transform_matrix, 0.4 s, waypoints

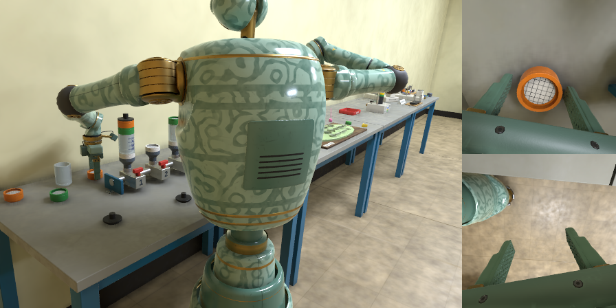R 318 -400 318, 0 0 -100, 74 -68 0, 73. L 559 391 22, -1 0 -100, -99 -16 1, 73. Base. Camera -839 431 542, 87 -38 -30, -38 -92 5
right matrix: 0.676 0.737 -0.004 0.318 0.737 -0.676 -0.001 -0.400 -0.003 -0.002 -1.000 0.318; gripper: 0.073
left matrix: 0.160 -0.987 -0.007 0.559 -0.987 -0.160 -0.001 0.391 0.000 0.007 -1.000 0.022; gripper: 0.073
base: 0.000 0.000 0.000

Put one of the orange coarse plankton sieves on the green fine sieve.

left matrix: 0.160 -0.987 -0.002 0.559 -0.987 -0.160 -0.008 0.392 0.008 0.004 -1.000 0.022; gripper: 0.051
